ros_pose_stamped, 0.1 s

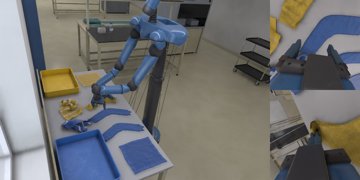R 337 -23 850, -77 30 -56, 52 -20 -83, 4. L 533 168 921, -17 -20 -96, -85 53 4, 94. Base. Camera 890 1556 2045, -38 -75 -54, -92 38 11
right_pose: {position: {x: 0.3369, y: -0.0234, z: 0.8501}, orientation: {x: -0.727, y: -0.502, z: 0.265, w: 0.387}}
right_gripper: {position: 0.0040}
left_pose: {position: {x: 0.5327, y: 0.1675, z: 0.9214}, orientation: {x: 0.482, y: -0.866, z: 0.046, w: 0.125}}
left_gripper: {position: 0.0936}
base: {forward: 0.0000, left: 0.0000, turn_left: 0.000}

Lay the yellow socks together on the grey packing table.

right_pose: {position: {x: 0.3416, y: -0.0259, z: 0.8537}, orientation: {x: -0.725, y: -0.500, z: 0.267, w: 0.391}}
right_gripper: {position: 0.0000}
left_pose: {position: {x: 0.5330, y: 0.1675, z: 0.9213}, orientation: {x: 0.482, y: -0.866, z: 0.046, w: 0.125}}
base: {forward: 0.0001, left: -0.0001, turn_left: 0.000}
